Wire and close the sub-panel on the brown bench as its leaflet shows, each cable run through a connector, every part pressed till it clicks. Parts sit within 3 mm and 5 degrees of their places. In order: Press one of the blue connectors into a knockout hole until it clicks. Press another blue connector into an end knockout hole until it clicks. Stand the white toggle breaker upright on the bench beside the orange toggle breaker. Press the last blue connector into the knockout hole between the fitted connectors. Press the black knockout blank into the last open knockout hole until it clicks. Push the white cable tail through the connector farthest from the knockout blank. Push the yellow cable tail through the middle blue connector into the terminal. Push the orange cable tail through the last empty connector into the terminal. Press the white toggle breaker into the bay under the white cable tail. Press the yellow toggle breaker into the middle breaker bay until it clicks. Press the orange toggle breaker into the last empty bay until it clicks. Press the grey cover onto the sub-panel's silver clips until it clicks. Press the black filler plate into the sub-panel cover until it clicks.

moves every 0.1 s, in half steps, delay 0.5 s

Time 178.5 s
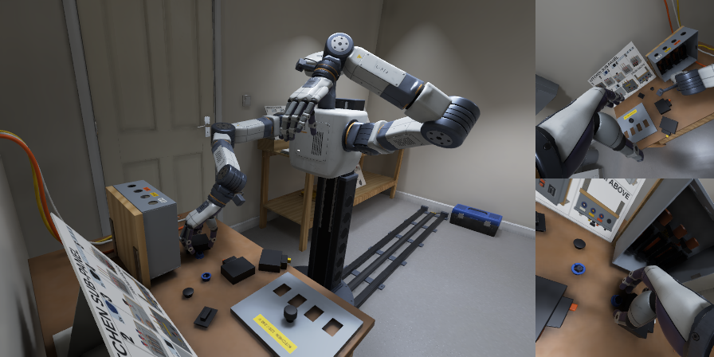C518 R455615421500600500412500452042t515518624i524576626m506576625r490540566l478539560e459548512 L522525416500600500572500569096t515512623i521394624m504394625r487393622l472396602e611514409

hold
hold
R500498500t500505500i500495500m500495500
R500494500
Ri500494500m500495500
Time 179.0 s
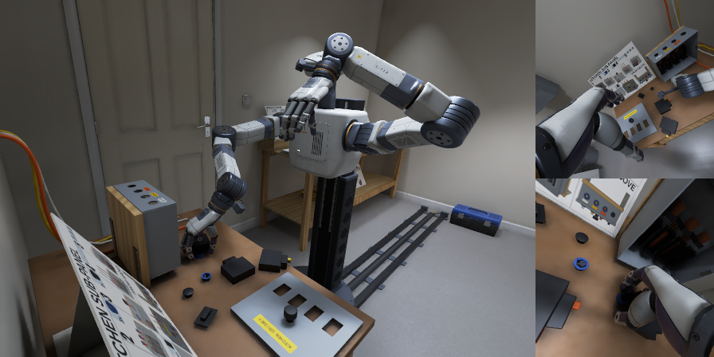C518 R455619421500600500412500452042t515518624i524575626m506576625r490540566l478539560e459550512 L522525416500600500572500569096t515512623i521394624m504394625r487393622l472396602e611514409

Rt500504500i500494500m500495500
Ri500494500m500495500
Rt500504500i500494500m500495500
Rt500504500i500494500m500495500
Rt500504500i500494500m500495500
Rt500504500i500494500m500495500
Rt500504500i500494500m500495500
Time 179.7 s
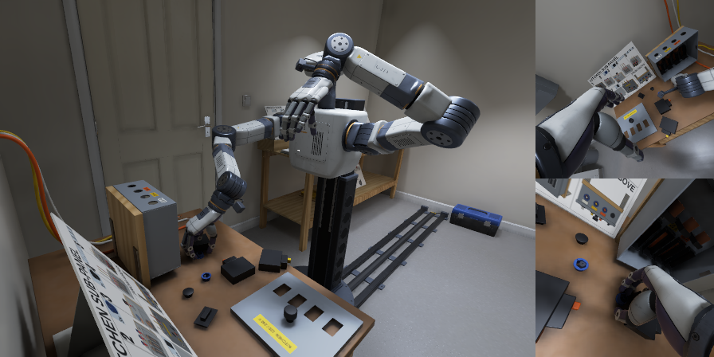C518 R455618421500600500412500452029t515524624i524567626m506569625r490540566l478539560e459549512 L522525416500600500572500569096t515512623i521394624m504394625r487393622l472396602e611514409

Rt499500500i500493500m500495500
Rt500503499i499498499m500499499
Rt500507498i499498498m500499499r500501498l501500498
Rr500500497
Rt501508498i499497499m500497499r500500497l501500497
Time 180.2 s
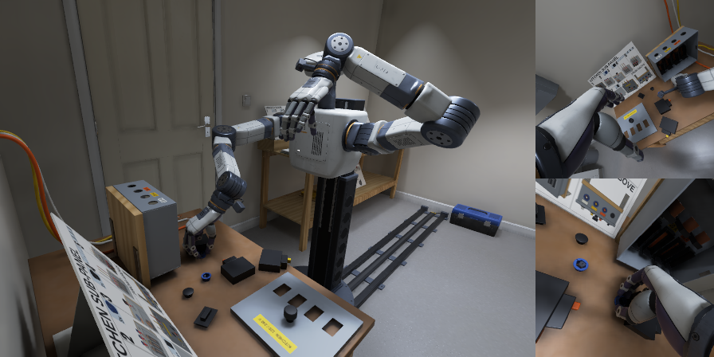C518 R455618421500600500412500452016t515529624i524559626m506561625r490540566l478539560e459549512 L522525416500600500572500569096t515512623i521394624m504394625r487393622l472396602e611514409

Rt501507499i499496499r500500497
Rr500500497l500500498
hold
Rr500501498l500501498
hold
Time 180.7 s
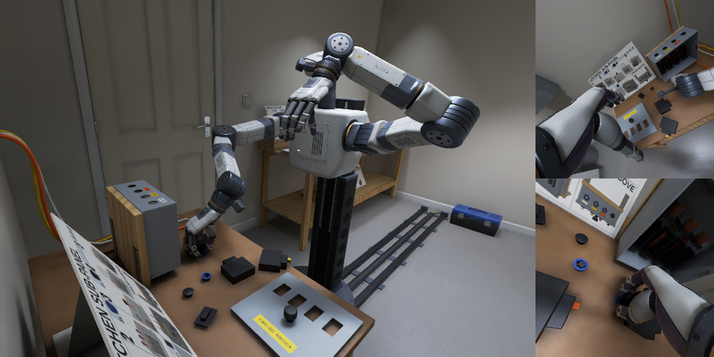C518 R455618421500600500412500452014t515530624i524557625m507561625r490540564l479539558e459549512 L522525416500600500572500569096t515512623i521394624m504394625r487393622l472396602e611514409

Rt501505499i500497499
Rt500502500i500499500m500499500r500499500l500499501
Rt500499500i500501500m500501500r500499501
Rt500497500i500503500m500503500
Rt500495500i500505500m500505500
Rt500486499i499519499m500515499r500500502l500500502
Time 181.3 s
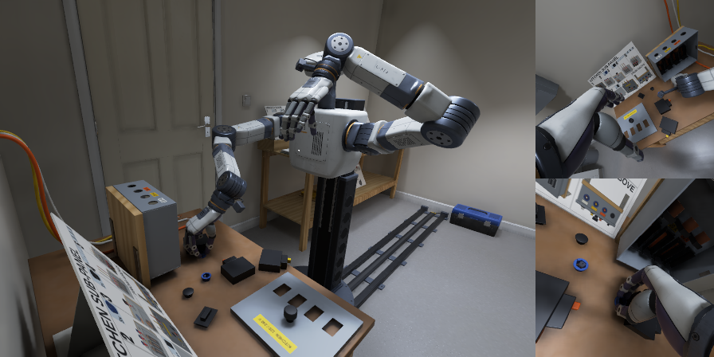C518 R455618421500600500412500452013t515530625i524557626m507560625r490541560l479540554e459549512 L522525416500600500572500569096t515512623i521394624m504394625r487393622l472396602e611514409

Rt500490500i499516500m500513500l500500503
Rt500495500m500508500r500500502
Rr500500502
Rl501500502
Rr500500502
